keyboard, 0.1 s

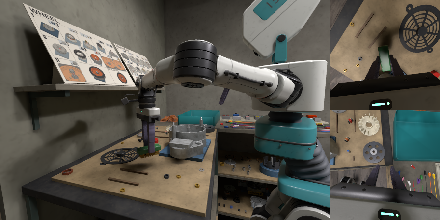R 414 88 1145, -31 93 21, 54 -1 84, 40. L -72 221 605, 0 100 0, -51 0 86, 35. Base. Camera 1153, 0 11 99, 100 3 0

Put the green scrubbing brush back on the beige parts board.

L> f6 x35
